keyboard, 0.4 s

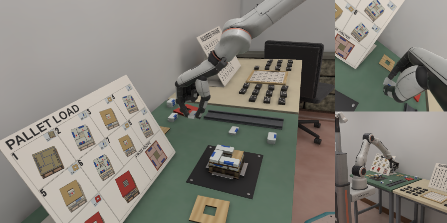R 53 384 800, -3 100 2, -91 -3 42, 8, tips 22 45 176, 22 87 178, 10 62 93, -14 58 83, -30 58 75. Base. Camera 483, -4 42 91, 100 9 0

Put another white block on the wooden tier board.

> d51 r6 s97 x8 middle 0 2 -2 ring 0 1 -2 little 0 1 -1
